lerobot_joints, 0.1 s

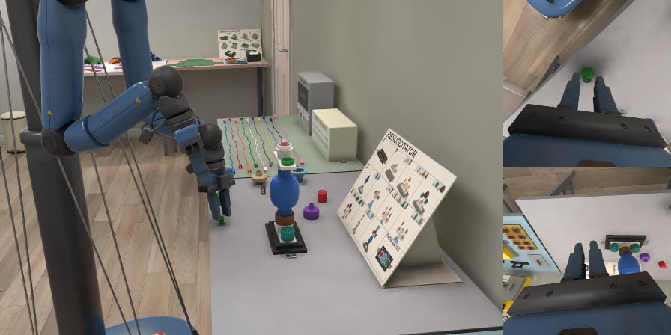R joints 15 -18 141 0 -103 -30, 356 -289 232, 33 -9 -94, -24 96 -17, 12. L joints -43 -2 91 0 -79 -2, 357 -44 34, 13 -12 -98, 70 71 0, 26. Torso joints 795. Base. Camera 532 -1345 623, -6 94 -33, 100 6 -3
{"right_j1.pos": 14.9, "right_j2.pos": -18.3, "right_j3.pos": 140.6, "right_j4.pos": 0.0, "right_j5.pos": -102.5, "right_j6.pos": -30.2, "right_grip.pos": 13, "left_j1.pos": -43.0, "left_j2.pos": -2.2, "left_j3.pos": 91.3, "left_j4.pos": 0.2, "left_j5.pos": -78.7, "left_j6.pos": -1.5, "left_grip.pos": 28, "t1.pos": 795.4, "forward.pos": 0.0, "left.pos": 0.0, "turn_left.pos": 0.0}

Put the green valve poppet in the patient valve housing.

{"right_j1.pos": 14.9, "right_j2.pos": -18.3, "right_j3.pos": 140.6, "right_j4.pos": 0.0, "right_j5.pos": -102.5, "right_j6.pos": -30.2, "right_grip.pos": 13, "left_j1.pos": -43.0, "left_j2.pos": -2.2, "left_j3.pos": 90.3, "left_j4.pos": 0.2, "left_j5.pos": -77.7, "left_j6.pos": -1.5, "left_grip.pos": 28, "t1.pos": 795.4, "forward.pos": 0.0, "left.pos": 0.1, "turn_left.pos": 0.0}
